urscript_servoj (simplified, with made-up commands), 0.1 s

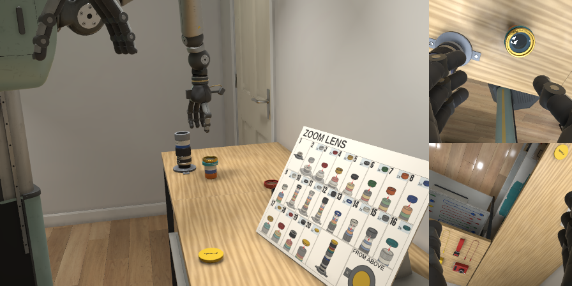R joints 135 -2 -116 81 -71 48 81, 515 46 1348, 0 0 -100, 0 100 0, 126, tips 0 -75 145, 23 74 147, 0 74 147, -23 74 147. L joints -21 120 -99 103 29 17 -103, -11 684 1040, -1 -1 -100, 96 -29 0, 72, tips 0 45 145, 23 -44 146, 0 -44 147, -23 -44 146. Torso joints 920. Base. Camera 1231 -271 1363, -75 61 -24, 64 77 -5
right: servoj([2.3560, -0.0310, -2.0176, 1.4189, -1.2410, 0.8444, 1.4119])
right: rq_move(0)
right: set_thumb([0.000, -0.075, 0.145])
right: set_index([0.023, 0.074, 0.147])
right: set_middle([0.000, 0.074, 0.147])
right: set_ring([-0.023, 0.074, 0.147])
left: servoj([-0.3609, 2.0950, -1.7245, 1.8046, 0.5103, 0.2936, -1.7932])
left: rq_move(110)
left: set_thumb([0.000, 0.045, 0.145])
left: set_index([0.023, -0.044, 0.146])
left: set_middle([0.000, -0.044, 0.147])
left: set_ring([-0.023, -0.044, 0.146])
set_torso([0.920])
set_base([0.000, 0.000, 0.0000])

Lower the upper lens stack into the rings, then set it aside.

right: servoj([2.3570, -0.0305, -2.0154, 1.4210, -1.2414, 0.8440, 1.4141])
left: servoj([-0.3782, 2.0697, -1.5825, 1.7860, 0.3996, 0.2729, -1.7589])
left: set_thumb([0.000, 0.046, 0.145])
set_base([0.000, 0.000, 0.0001])
